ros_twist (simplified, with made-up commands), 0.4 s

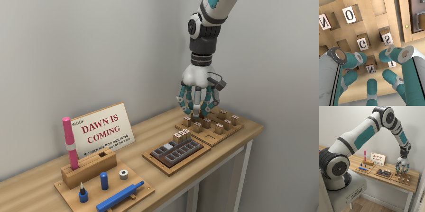R 673 -75 57, 0 0 -100, 84 55 1, 37, tips 0 -27 146, 30 -10 147, 16 21 147, -16 22 146, -31 -10 146. Base. Camera 118 361 420, 78 -43 -45, -47 -88 1

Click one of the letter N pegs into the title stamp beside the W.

twist: {linear: {x: 0.014, y: 0.006, z: -0.019}, angular: {x: 0.00, y: 0.00, z: 0.00}}
gripper: {position: 0.024}
thumb: {thumb_x: 0.000, thumb_y: 0.019, thumb_z: 0.001}
index: {index_x: -0.007, index_y: 0.002, index_z: 0.001}
middle: {middle_x: -0.013, middle_y: -0.016, middle_z: 0.002}
ring: {ring_x: 0.010, ring_y: -0.016, ring_z: 0.002}
little: {little_x: 0.006, little_y: 0.002, little_z: 0.001}
cmd_vel: {linear: {x: 0.000, y: 0.000}, angular: {z: 0.000}}
